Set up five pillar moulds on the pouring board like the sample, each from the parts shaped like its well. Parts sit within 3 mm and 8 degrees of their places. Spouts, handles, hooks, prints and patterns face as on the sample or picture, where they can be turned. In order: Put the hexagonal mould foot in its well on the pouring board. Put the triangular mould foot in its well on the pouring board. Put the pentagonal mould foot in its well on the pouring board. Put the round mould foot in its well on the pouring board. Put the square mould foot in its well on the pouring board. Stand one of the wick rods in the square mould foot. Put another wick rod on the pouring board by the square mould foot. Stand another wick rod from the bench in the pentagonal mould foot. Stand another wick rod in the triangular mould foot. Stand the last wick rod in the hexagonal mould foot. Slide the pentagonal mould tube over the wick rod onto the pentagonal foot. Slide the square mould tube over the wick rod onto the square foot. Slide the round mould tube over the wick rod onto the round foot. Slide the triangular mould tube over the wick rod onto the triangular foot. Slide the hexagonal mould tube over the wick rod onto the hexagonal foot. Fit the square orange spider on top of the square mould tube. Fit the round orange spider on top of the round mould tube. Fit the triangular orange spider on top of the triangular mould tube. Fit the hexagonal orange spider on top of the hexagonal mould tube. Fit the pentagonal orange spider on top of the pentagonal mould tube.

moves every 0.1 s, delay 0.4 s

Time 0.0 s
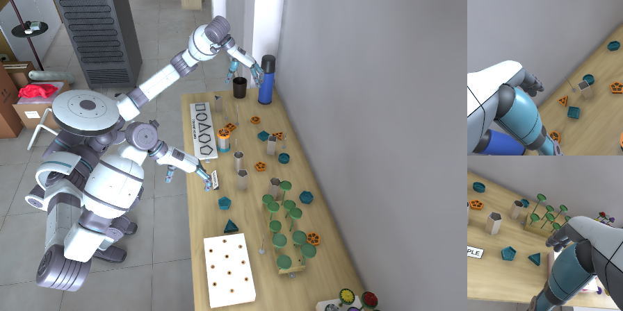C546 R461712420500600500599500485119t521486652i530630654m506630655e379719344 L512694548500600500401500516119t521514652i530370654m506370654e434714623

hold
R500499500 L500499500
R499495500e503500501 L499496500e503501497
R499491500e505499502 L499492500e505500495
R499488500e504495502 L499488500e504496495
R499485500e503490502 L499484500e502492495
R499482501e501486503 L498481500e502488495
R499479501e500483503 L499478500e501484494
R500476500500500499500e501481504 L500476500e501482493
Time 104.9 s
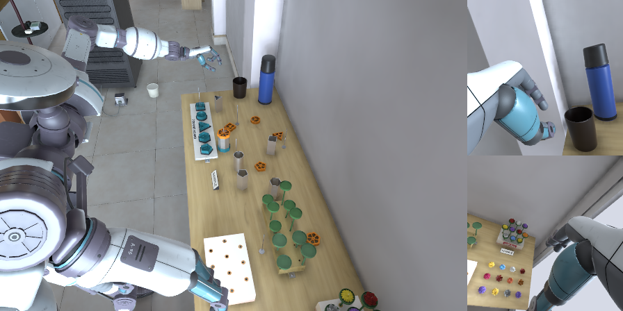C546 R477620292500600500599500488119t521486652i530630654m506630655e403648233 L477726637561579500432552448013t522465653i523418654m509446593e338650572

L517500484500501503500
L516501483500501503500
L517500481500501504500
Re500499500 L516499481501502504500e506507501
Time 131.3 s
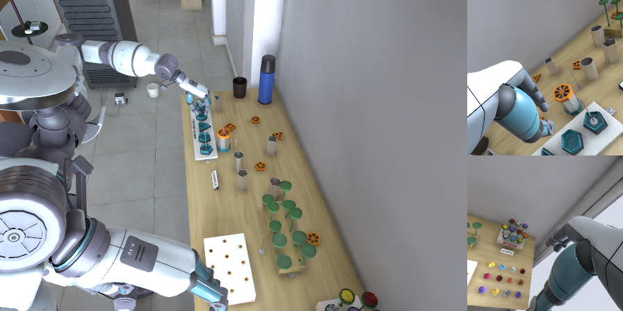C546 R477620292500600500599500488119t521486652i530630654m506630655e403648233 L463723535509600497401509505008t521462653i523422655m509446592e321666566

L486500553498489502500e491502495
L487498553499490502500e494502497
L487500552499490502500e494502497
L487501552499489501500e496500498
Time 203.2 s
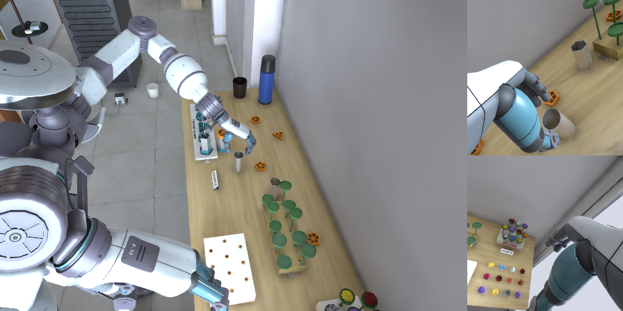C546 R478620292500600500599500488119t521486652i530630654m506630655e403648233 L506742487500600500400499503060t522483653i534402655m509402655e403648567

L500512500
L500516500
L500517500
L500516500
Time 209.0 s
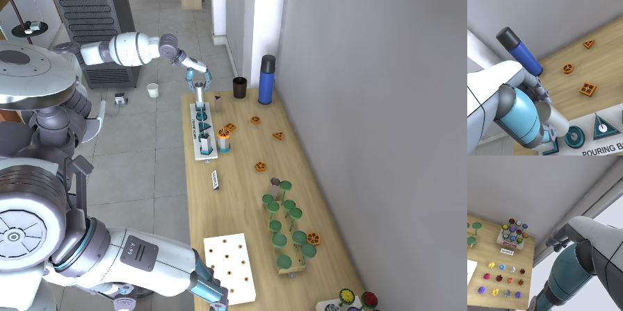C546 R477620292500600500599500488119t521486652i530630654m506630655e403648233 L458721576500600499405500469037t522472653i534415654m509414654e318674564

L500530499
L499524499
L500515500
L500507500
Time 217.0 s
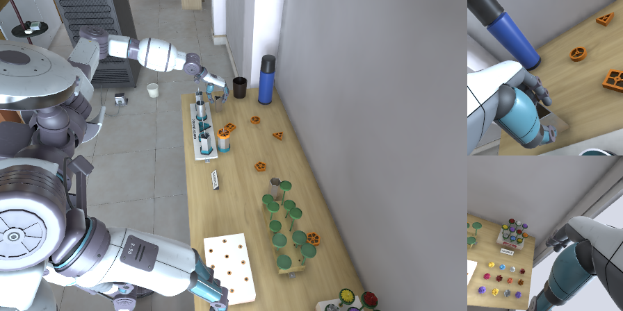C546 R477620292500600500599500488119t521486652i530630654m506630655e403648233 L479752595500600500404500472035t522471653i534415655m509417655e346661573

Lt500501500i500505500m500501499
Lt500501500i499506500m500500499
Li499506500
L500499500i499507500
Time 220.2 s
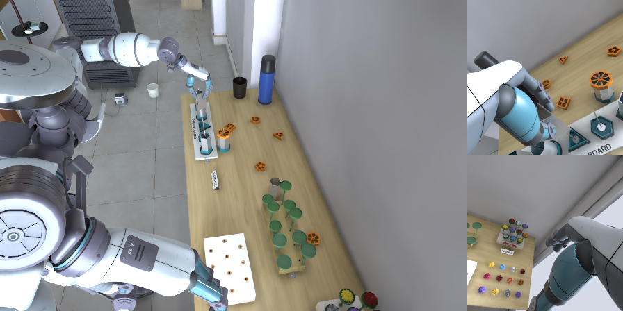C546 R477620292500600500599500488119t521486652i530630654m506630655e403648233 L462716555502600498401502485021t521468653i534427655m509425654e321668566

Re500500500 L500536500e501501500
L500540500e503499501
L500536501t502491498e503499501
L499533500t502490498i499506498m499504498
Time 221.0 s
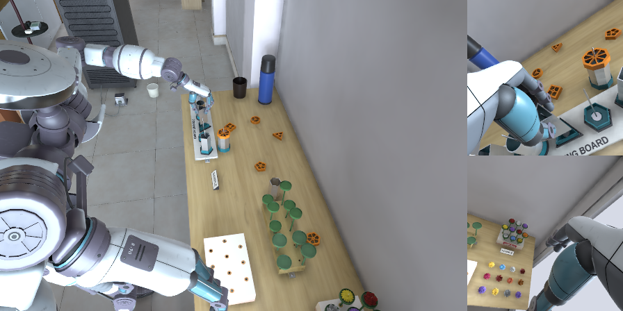C546 R477620292500600500599500488119t521486652i530630654m506630655e403648233 L462740555502600498401502485021t522468653i534427655m509425654e322668566

Lt501491498
Lt501490498
Lt502487497i498508497m500505498
L499504500t502478494i497512496m500509496
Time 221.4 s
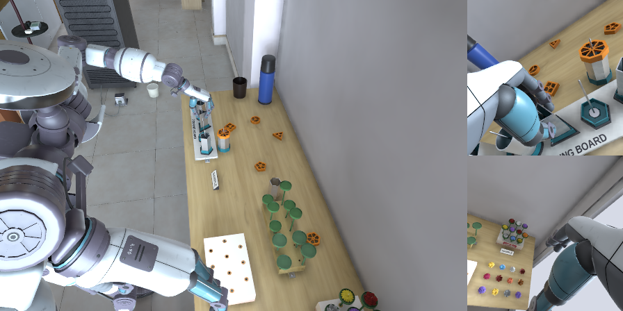C546 R477620292500600500599500488119t521486652i530630654m506630655e403648233 L462746555503600498401503485020t522468653i534428655m508426653e323667567

L499506500t503472492i497515495m500512495
L499507501
L500508501i497515494
L499510501i496516494
L499510501
L499510501t502473491i496515494
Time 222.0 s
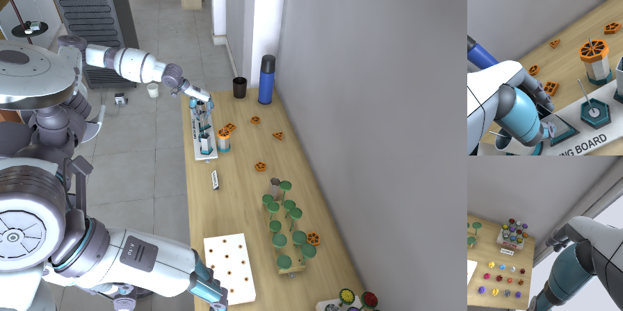C546 R477620291500600500599500488119t521486652i530630654m506630655e403648233 L462746555503600498401503485019t522466653i534428655m508426653e323667567

L499510501
hold
hold
hold
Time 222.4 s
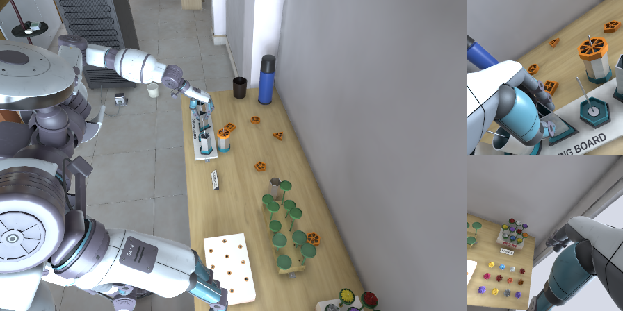C546 R477620291500600500599500488119t521486652i530630654m506630655e403648233 L462748555503600498401503485018t522465653i535428655m509426654e324667567

hold
hold
L499510501
L499512502
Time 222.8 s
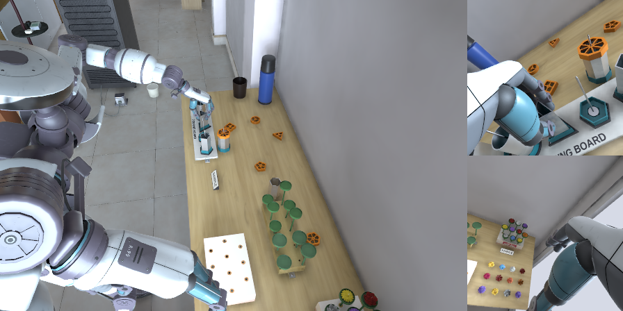C546 R477620291500600500599500488119t521486652i530630654m506630655e403648233 L462748555503600499401503485017t522464652i535427655m508426654e324667567

L499513502
L500512501
L499510501
hold
L499510501
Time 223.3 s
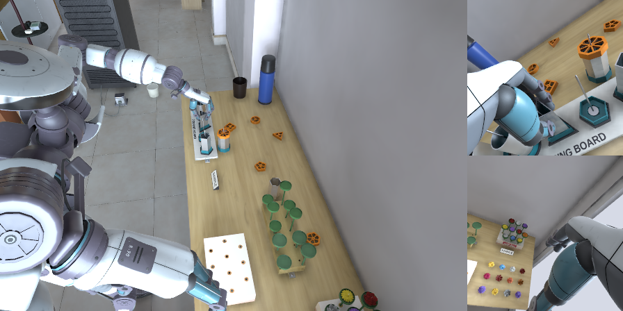C546 R477620291500600500599500488119t521486652i530630654m506630655e403648233 L462749555503600499401503485017t522464652i536427655m508426653e324667567

hold
hold
hold
L499505501t502483496i497510497m500508497
L499501501t500496499i499502499m500502499
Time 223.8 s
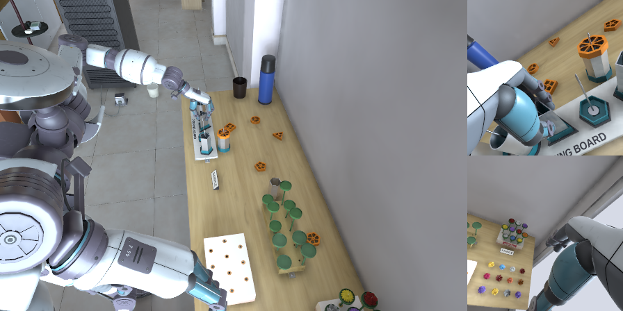C546 R477620291500600500599500488119t521486652i530630654m506630655e403648233 L462749555504600499401503485017t522464652i536427655m508426653e324667567

Lt500501500i500500499m500500499
L500501501i500499500m500499500
Lt500501500m500499500
L499500500i499500500m500498501
Lt500503499i499497499m500496500
Lt500508500i499490499m501490500
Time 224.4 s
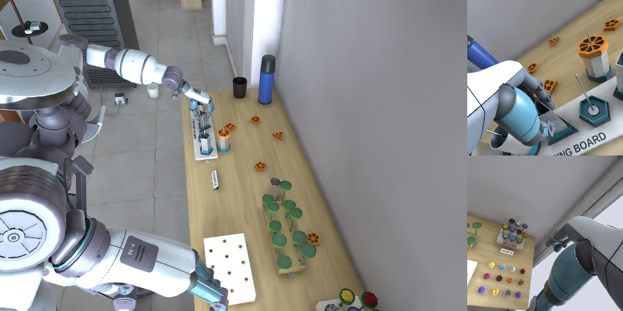C546 R477620292500600500599500488119t521486652i530630654m506630655e403648233 L462749555503600498401503485019t521465652i536426655m508425653e324667567

Lt500512500i499485499m501485500
Lt500509501i498486500m501488501
Lt500504501i499493500m500494501
Lt500499500i499499500
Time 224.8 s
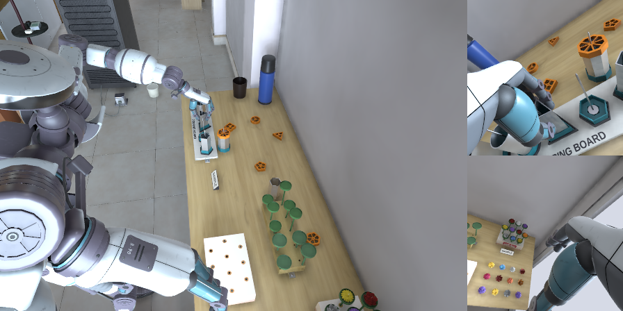C546 R477620292500600500599500488119t521486652i530630654m506630655e403648233 L462749555503600498401502485023t521467652i536424655m508423654e324667567

Lt500497500m500501500
hold
L500499500
L500494500
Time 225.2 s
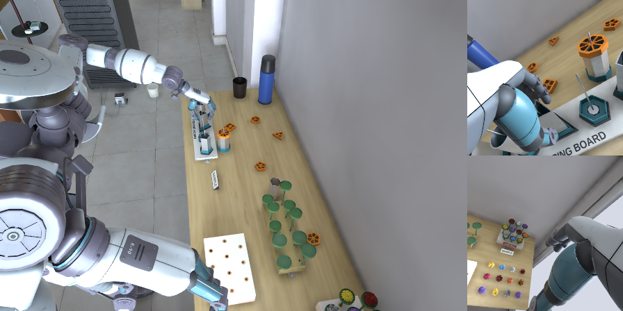C546 R477620292500600500599500488119t521486652i530630654m506630655e403648233 L462749555503600498401502485049t521478653i534409654m509409654e324667567

L499488499501500501500
L498482499501500502500
L497478499501501502500t500499500i500501500m500502500
L498480499t500496500i500504500m500505500
L498485499501501501500t500492500i500508500m500508500
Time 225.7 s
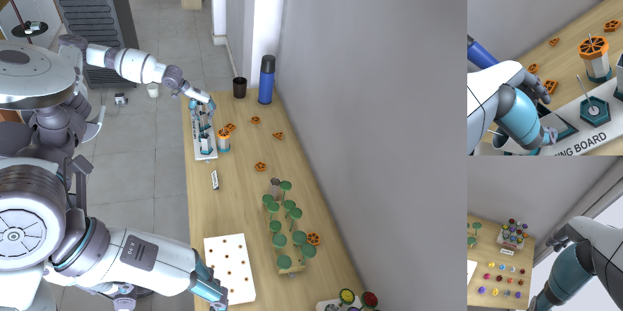C546 R477620292500600500599500488119t521486652i530630654m506630655e403648233 L462747555503600498401502485045t521475653i534409654m509409654e323667567

L499492500t500490500i500510500m500510500
Lt500490500i500511500m500511500
Lt500490500i500511500m500510500
L501501500t500492500i500504500m500505500
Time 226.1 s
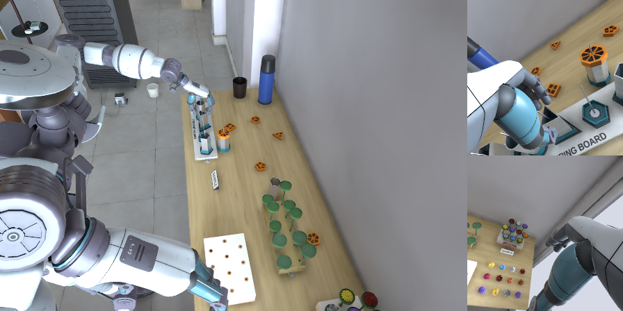C546 R477620292500600500599500488119t521486652i530630654m506630655e403648233 L461739555501600500401501486040t521473653i534412654m509413654e322666567

L500502500t500497500i500504500m500503500
Lt500497500
L500501500t500498499i499503499m500503499
L500501500t499500500i500501500m500501500
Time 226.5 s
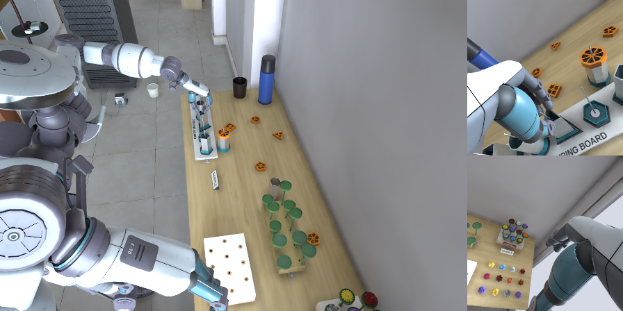C546 R477620292500600500599500488119t521486652i530630654m506630655e403648233 L461738555500600500401500486015t522460653i534425655m509426655e322666567

Lt500499500m500501500
L500501500t500495499i500502500m500502499
L500501500t500500501i500500501m500499500
L500502500t500501500i500499500m500499500
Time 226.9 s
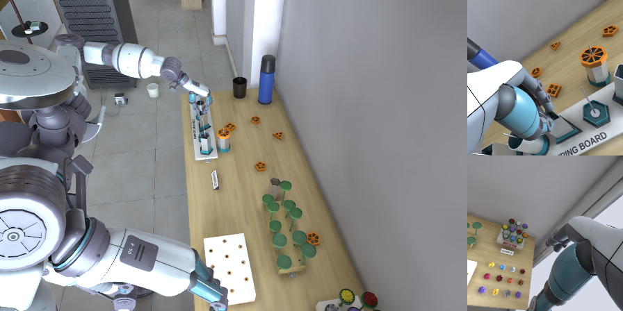C546 R477620292500600500599500488119t521486652i530630654m506630655e403648233 L461738555500600500401500486008t522457653i533428654m509428654e322666567

L500503500t500502501i500499500
L500504500
L500505500e501504499
L500507500
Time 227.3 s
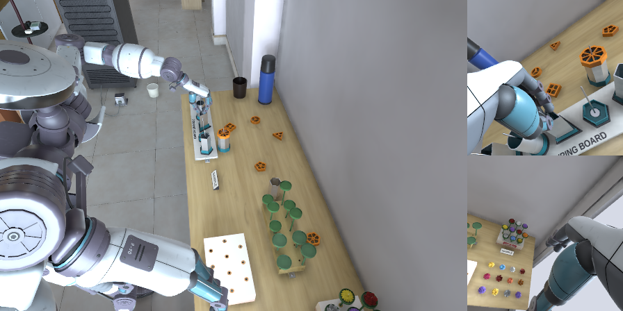C546 R477620292500600500599500488119t521486652i530630654m506630655e403648233 L460739555500600500401500486006t521455653i534428655m509429654e322666567

L499509500m500499501
L499511501
L499512501i501498501
L498514501i501497502m500497502
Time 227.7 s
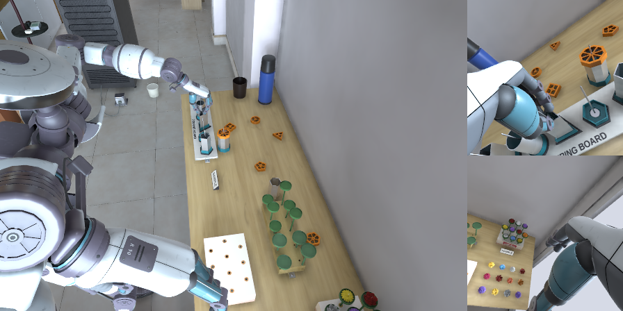C546 R477620291500600500599500488119t521486652i530630654m506630655e403648233 L461739555501600500401501486007t521456653i533429654m509429654e322666567

L498516501i501496502
L498518501i501495502m501495503
Li501494502
Lt500499499i501493502m501494503
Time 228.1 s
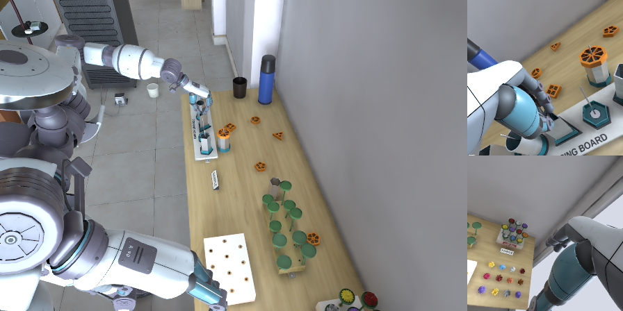C546 R477620291500600500599500488119t521486652i530630654m506630655e402648232 L461739555502600501401502486006t521457654i533431653m509430653e322667567

Li502492502m501494503
Lm501493503
Li502491503m501493504
L497511501m500492504
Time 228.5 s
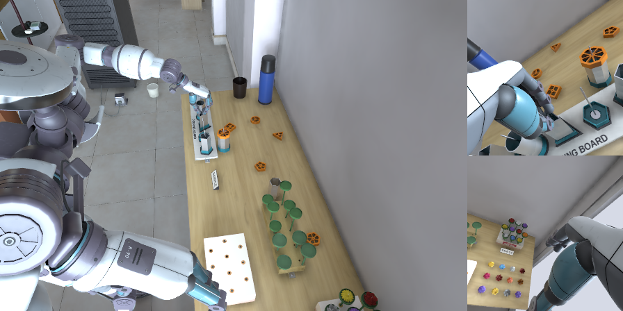C546 R477620291500600500599500488119t521486652i530630654m506630655e402648232 L461739555503600501401503486006t521457654i533431654m509430653e322666567

L498505501i502490503
L499500501t500504500i501489502m500491502
L500494502t500502501i500497501m500497501
L500484501t500506501i499499499m500496500
L501475498t500508500i499497499m500495499e499503499
